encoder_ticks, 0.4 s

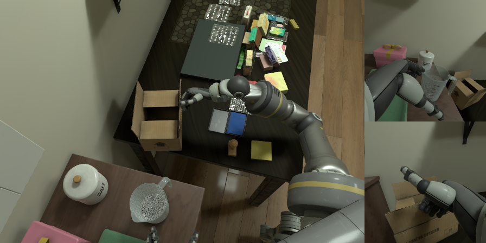R joints 36 55 29 115 -107 57 -135, 682 -396 195, 44 62 -64, 88 -43 19, 0, tips 87 46 60, 17 38 100, 4 39 99, -9 39 97, -22 42 88. L joints 119 38 -46 143 57 -90 119, 586 1 342, 19 -77 -61, -98 -19 -7, 81, tips 13 10 103, 18 -89 104, 3 -90 105, -11 -90 102, -24 -88 86. Torso joints 87. Camera 511 28 999, 18 -42 -89, -96 -27 -7
2457,2675,2380,3360,827,2700,517,0,87,46,60,17,38,100,4,39,99,-9,39,97,-22,42,88,3407,2484,1527,3671,2696,1027,3404,81,13,10,103,18,-89,104,3,-90,105,-11,-90,102,-24,-88,86,87

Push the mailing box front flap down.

2599,2712,2205,3289,789,2654,555,0,87,46,60,17,39,101,4,39,99,-10,39,96,-18,42,87,3410,2483,1528,3671,2698,1025,3404,81,13,10,103,18,-89,104,3,-90,105,-11,-90,102,-24,-88,86,86
